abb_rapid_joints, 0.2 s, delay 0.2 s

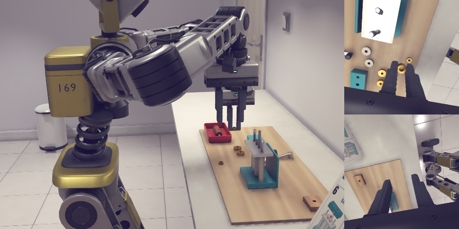R joints 117 70 -95 128 -69 101 -30, 316 -263 292, 0 0 -100, -100 1 0, 36. L joints 95 30 -101 108 92 -81 -13, 397 83 151, -1 0 -100, -100 0 1, 15. Torso joints 432. Base. Camera 140 -1178 581, 5 96 -29, 100 -6 -3
T_ROB_R: MoveAbsJ [117.5,70.1,-94.8,127.8,-69.4,101.0,-30.1], vmax, fine, tool0;
T_ROB_R: g_MoveTo 36.1;
T_ROB_L: MoveAbsJ [95.4,30.3,-101.4,108.2,92.1,-80.5,-12.9], vmax, fine, tool0;
T_ROB_L: g_MoveTo 14.8;
Set_torso [432.4];
Set_base [0.0,0.0,0.0];

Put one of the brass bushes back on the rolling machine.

T_ROB_R: MoveAbsJ [119.6,69.9,-96.8,127.7,-68.8,100.5,-30.4], vmax, fine, tool0;
T_ROB_L: MoveAbsJ [99.1,13.3,-98.2,88.6,99.0,-84.5,-15.9], vmax, fine, tool0;
T_ROB_L: g_MoveTo 0.0;
Set_torso [430.7];
